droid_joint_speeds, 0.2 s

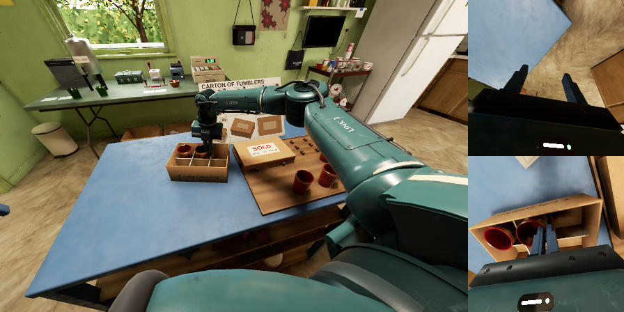R joints 96 24 -108 60 -76 75 64, 605 -174 76, 5 6 -100, -50 -86 -8, 5. L joints 103 72 -88 114 -91 90 -123, 445 328 198, 27 0 -96, -24 97 -7, 68. Torso joints 336. Base. Head -27 40. Camera 105 -39 473, 68 -35 -65, -45 -89 0

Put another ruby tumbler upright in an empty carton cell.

[-0.03, -0.01, -0.01, -0.02, -0.01, -0.02, -0.01, 1.00, 0.00, 0.00, 0.00, -0.01, 0.00, 0.00, 0.00, 0.38, 0.000, 0.000, 0.000, 0.00, 0.00, 0.00]
